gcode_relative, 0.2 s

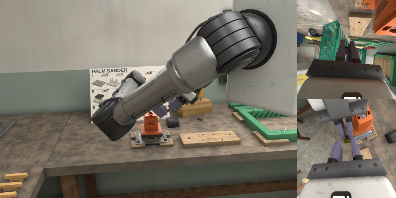R 414 -17 197, 53 42 -73, 62 -79 -1, 27. L 450 9 164, -53 -42 -73, 62 -78 0, 11. Base. Camera -254 717 564, 70 -63 -32, -67 -74 -2

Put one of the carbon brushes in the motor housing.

T1 G91 G1 X1.7 Y1.2 Z-2.3
T2 G91 G1 X0.0 Y0.0 Z0.0 A0.0 B0.0 C0.0 S0.0
